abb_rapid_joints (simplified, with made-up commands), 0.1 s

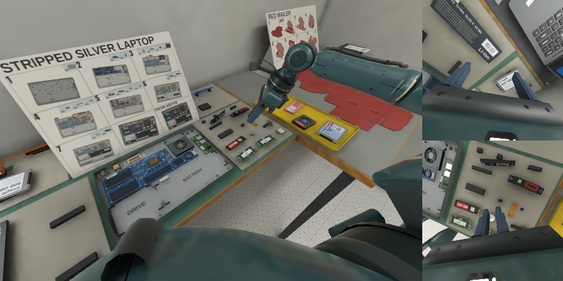R joints 81 72 -78 105 99 -73 -19, 468 -299 64, 20 35 -92, 78 -62 -7, 15. L joints 112 80 -100 116 -82 98 0, 369 368 109, 0 0 -100, 60 80 0, 92. Torso joints 254. Base. Head -20 46. Camera 105 -27 402, 66 -24 -72, -34 -94 0
T_ROB_R: MoveAbsJ [81.3,71.8,-78.3,105.1,99.4,-73.1,-19.3], v10, fine, tool0;
T_ROB_R: g_MoveTo 14.7;
T_ROB_L: MoveAbsJ [111.6,79.6,-100.3,116.4,-81.6,98.4,-0.1], v10, fine, tool0;
T_ROB_L: g_MoveTo 92.1;
Set_torso [254.5];
Set_base [0.0,0.0,0.0];
Set_head [-19.8,45.9];

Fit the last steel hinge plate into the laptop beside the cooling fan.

T_ROB_R: MoveAbsJ [78.4,76.8,-76.1,97.7,106.6,-73.5,-40.9], v400, fine, tool0;
T_ROB_L: MoveAbsJ [111.7,79.6,-100.3,116.3,-81.6,98.5,-0.1], v10, fine, tool0;
